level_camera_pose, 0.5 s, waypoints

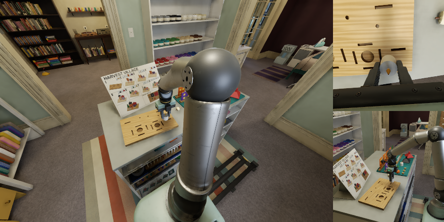R -6 512 493, 0 100 0, 91 0 42, 34. Base. Head -29 44. Camera 599, 0 69 72, 100 0 0
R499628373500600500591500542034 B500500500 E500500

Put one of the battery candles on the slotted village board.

R485635368500600500590500543024
